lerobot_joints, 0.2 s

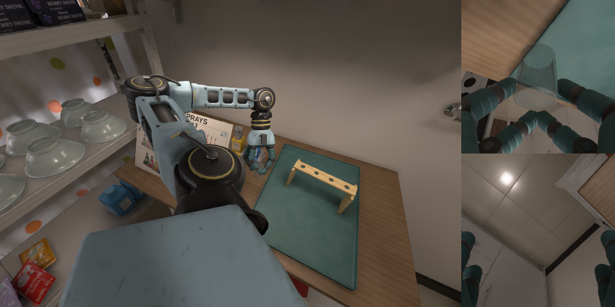R joints 123 31 -108 71 -63 99 128, 536 -188 354, 0 0 -100, 0 100 0, 112, tips 19 -66 131, 19 66 131, -19 66 131, -19 -66 131. L joints 81 119 -92 115 -62 86 -15, 250 432 155, -6 -48 -87, 99 -13 0, 32, tips 18 22 130, 19 -26 131, -19 -5 131, -19 5 131. Torso joints 721. Base. Head 77 45. Camera 70 81 604, 15 69 -70, 98 -22 0
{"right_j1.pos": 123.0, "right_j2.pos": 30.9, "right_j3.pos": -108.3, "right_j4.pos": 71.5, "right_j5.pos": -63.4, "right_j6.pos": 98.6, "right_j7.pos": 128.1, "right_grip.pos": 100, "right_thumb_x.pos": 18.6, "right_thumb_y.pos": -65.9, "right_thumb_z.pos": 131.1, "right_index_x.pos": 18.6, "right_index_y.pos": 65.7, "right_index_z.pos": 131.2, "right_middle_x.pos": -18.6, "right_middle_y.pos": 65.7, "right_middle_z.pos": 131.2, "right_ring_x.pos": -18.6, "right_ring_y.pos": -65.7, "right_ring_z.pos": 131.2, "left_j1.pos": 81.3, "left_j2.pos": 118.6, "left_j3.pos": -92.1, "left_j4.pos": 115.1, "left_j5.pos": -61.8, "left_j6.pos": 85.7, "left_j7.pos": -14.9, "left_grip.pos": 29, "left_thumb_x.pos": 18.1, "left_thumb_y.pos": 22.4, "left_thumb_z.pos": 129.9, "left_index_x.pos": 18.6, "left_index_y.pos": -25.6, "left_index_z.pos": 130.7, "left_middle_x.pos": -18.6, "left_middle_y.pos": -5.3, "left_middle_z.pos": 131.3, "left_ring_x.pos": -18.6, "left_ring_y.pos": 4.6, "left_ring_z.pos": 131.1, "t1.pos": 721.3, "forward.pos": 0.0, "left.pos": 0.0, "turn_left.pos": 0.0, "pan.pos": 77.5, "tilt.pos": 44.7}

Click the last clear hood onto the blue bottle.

{"right_j1.pos": 122.8, "right_j2.pos": 31.0, "right_j3.pos": -108.4, "right_j4.pos": 71.7, "right_j5.pos": -63.5, "right_j6.pos": 98.4, "right_j7.pos": 128.1, "right_grip.pos": 100, "right_thumb_x.pos": 18.6, "right_thumb_y.pos": -65.8, "right_thumb_z.pos": 131.2, "right_index_x.pos": 18.6, "right_index_y.pos": 65.7, "right_index_z.pos": 131.2, "right_middle_x.pos": -18.6, "right_middle_y.pos": 65.7, "right_middle_z.pos": 131.2, "right_ring_x.pos": -18.6, "right_ring_y.pos": -65.7, "right_ring_z.pos": 131.2, "left_j1.pos": 83.3, "left_j2.pos": 115.0, "left_j3.pos": -88.5, "left_j4.pos": 101.3, "left_j5.pos": -60.6, "left_j6.pos": 93.5, "left_j7.pos": -17.3, "left_grip.pos": 15, "left_thumb_x.pos": 18.2, "left_thumb_y.pos": 5.5, "left_thumb_z.pos": 124.2, "left_index_x.pos": 18.6, "left_index_y.pos": 2.9, "left_index_z.pos": 119.2, "left_middle_x.pos": -18.6, "left_middle_y.pos": 23.4, "left_middle_z.pos": 112.6, "left_ring_x.pos": -18.6, "left_ring_y.pos": -23.5, "left_ring_z.pos": 112.5, "t1.pos": 723.5, "forward.pos": -0.1, "left.pos": 0.0, "turn_left.pos": 0.0, "pan.pos": 77.5, "tilt.pos": 44.7}
